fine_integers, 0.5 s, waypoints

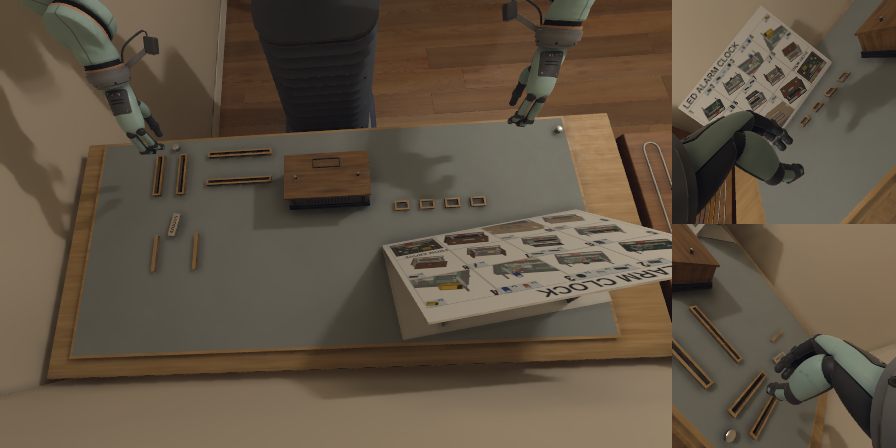R 468 -318 138, -1 0 -100, 100 9 -1, 16, tips 13 25 105, 18 54 105, 3 54 105. L 456 382 135, 5 -3 -100, -99 12 -5, 29, tips 12 -18 104, 20 -60 105, 6 -60 105. Base. Camera 813 46 682, -27 -3 -96, 5 100 -5
46824,-31788,13817,-21135,-23190,100,1581,1284,2517,10457,1751,5351,10526,302,5366,10499,45607,38232,13488,-20772,23389,-895,2877,1248,-1846,10445,1965,-5959,10550,562,-6007,10533,0,0,0

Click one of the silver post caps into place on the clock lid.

46841,-31762,13823,-21136,-23187,107,1548,1212,2566,10461,1747,5305,10527,305,5289,10495,43638,52223,9890,-20333,23866,-281,2802,1270,-1882,10450,1965,-5978,10553,558,-5965,10561,13,2,1
